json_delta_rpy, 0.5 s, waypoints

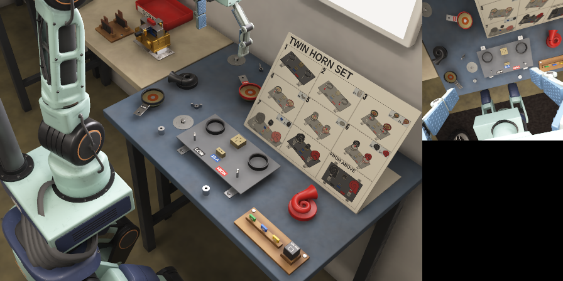R 431 -40 348, 0 0 -100, 0 -100 0, 138. Base. Camera -252 -791 1056, 46 52 -72, 76 -65 1

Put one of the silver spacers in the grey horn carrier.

{"arm": {"position": {"x": -27.8, "y": -21.5, "z": -42.9}, "rotation": {"roll": 0.0, "pitch": 0.0, "yaw": -1.9}, "grip": 0.63}, "base": {"forward": 0.0, "left": -0.3, "turn_left": 0.0}}
